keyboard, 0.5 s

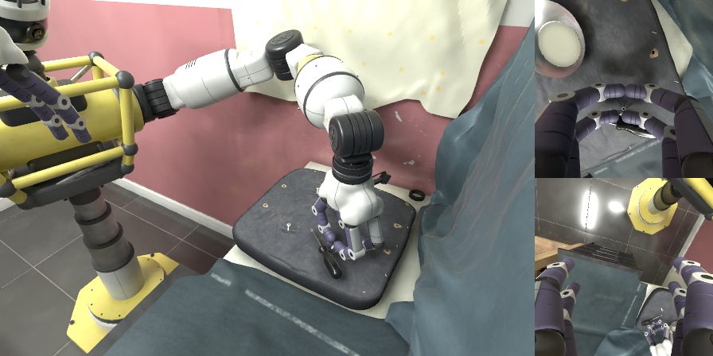R -445 275 445, 0 100 0, 24 0 97, 202, tips 29 -117 235, 29 116 235, -29 116 235, -29 -116 235. L 208 596 537, 11 99 5, 42 0 -91, 0, tips 29 13 210, 29 -9 210, -29 -22 210, -29 8 210. Camera 672, 0 58 82, 100 0 0

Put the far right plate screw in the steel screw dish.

L> d9 r28 w30 i2 q9 l3
